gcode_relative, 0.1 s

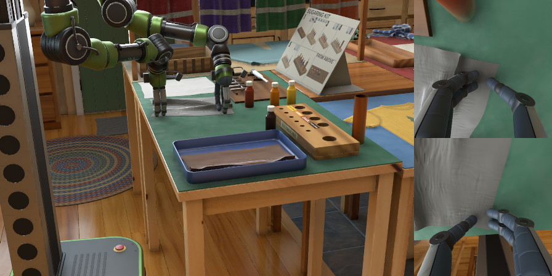R 335 89 818, 0 0 -100, 11 -99 0, 18, tips 0 -19 146, 12 15 146, -12 16 146. L 554 72 818, -1 1 -100, 11 -99 -1, 14, tips 0 15 145, 12 -15 146, -12 -15 146. Base. Camera 304 -1666 1389, 10 93 -36, 99 -12 -3

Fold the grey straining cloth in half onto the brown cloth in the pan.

T1 G91 G1 X0.6 Y-3.9 Z0.1 A0.0 B0.0 C0.0 S12.9
T2 G91 G1 X0.3 Y-1.4 Z-0.1 A0.0 B0.0 C0.0 S17.9
